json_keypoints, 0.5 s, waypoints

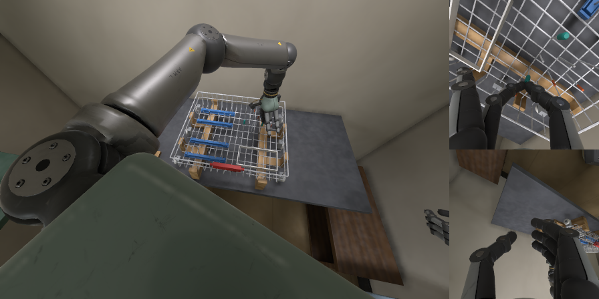R 494 -451 266, 46 45 -77, -81 57 -16, 25, tips 0 -22 145, 23 20 147, 0 21 146, -23 20 147. L 656 147 174, -6 -8 -99, 62 78 -10, 0, tips 0 10 145, 23 -91 138, 0 -4 146, -23 -91 139. Base. Camera 114 35 733, 45 29 -85, 54 -84 0
{"right": {"points": [438.7, -504.6, 358.2, 512.4, -463.5, 270.0, 476.0, -438.1, 262.9], "thumb": [0.0, -22.0, 144.9], "index": [23.0, 20.3, 146.6], "middle": [0.0, 20.6, 146.3], "ring": [-23.0, 20.4, 146.5]}, "left": {"points": [663.9, 156.3, 292.9, 662.6, 154.3, 172.5, 650.2, 138.8, 174.6], "thumb": [0.0, 9.8, 144.7], "index": [23.0, -91.4, 138.3], "middle": [0.0, -4.1, 146.4], "ring": [-23.0, -91.1, 138.5]}, "base": [0.0, 0.0, 0.000]}

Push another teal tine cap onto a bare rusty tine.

{"right": {"points": [438.4, -504.7, 358.3, 512.1, -463.6, 270.1, 475.6, -438.2, 263.0], "index": [23.0, 21.1, 146.4], "middle": [0.0, 20.4, 146.3], "ring": [-23.0, 20.6, 146.6]}, "left": {"points": [662.8, 156.0, 278.4, 660.9, 153.9, 158.0, 648.6, 138.3, 160.1], "thumb": [0.0, -6.3, 136.6], "index": [23.0, -87.8, 140.4], "middle": [0.0, 19.5, 132.4], "ring": [-23.0, -88.6, 140.2]}, "base": [-0.1, 0.0, 0.000]}
